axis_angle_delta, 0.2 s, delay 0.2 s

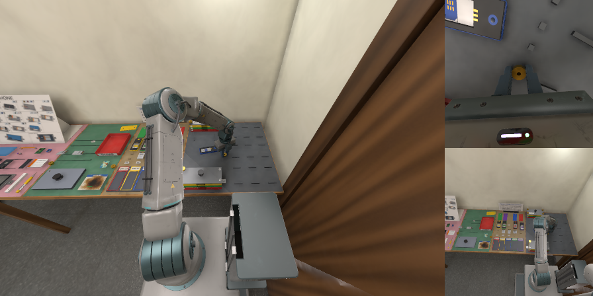R -104 -511 16, 1 -1 -100, -87 -50 -1, 22. Base. Head -91 47. Camera -78 70 704, -1 -68 -74, -100 2 0

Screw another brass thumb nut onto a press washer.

position: 0.4 2.3 7.1; rotation: 0.00 0.00 1.00 10.6; gripper: 1.6
base: 0.0 0.0 0.0
head: 0.1 0.0
